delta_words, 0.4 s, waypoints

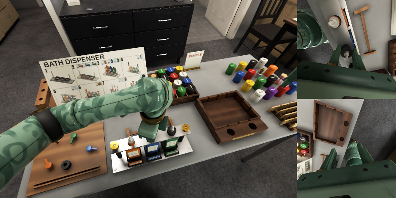R 423 283 264, -1 100 1, 71 1 -71, 59. L 11 450 208, 0 100 -1, 30 1 95, 31. Base. Head 0 51. Camera 593, 0 78 63, 100 0 0

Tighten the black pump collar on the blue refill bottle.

R right 0 L left 1 up 1 tipaway 0 open 15 B500500500
